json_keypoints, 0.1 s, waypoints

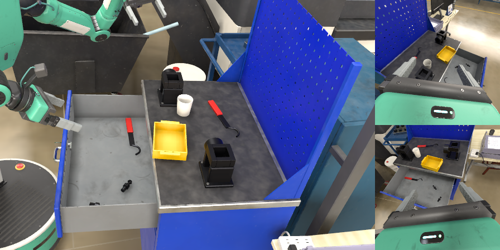R 598 -116 1148, 36 70 -62, 90 -44 2, 110. L 478 458 1198, 79 -34 -50, -45 -88 -12, 110. Camera 1199 -718 1809, -31 72 -62, 87 48 13
{"right": {"points": [554.7, -199.8, 1222.5, 539.3, -86.9, 1147.4, 655.8, -144.4, 1149.5]}, "left": {"points": [383.2, 498.7, 1258.8, 448.8, 400.3, 1190.8, 507.9, 515.1, 1205.9]}}

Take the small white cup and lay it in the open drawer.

{}
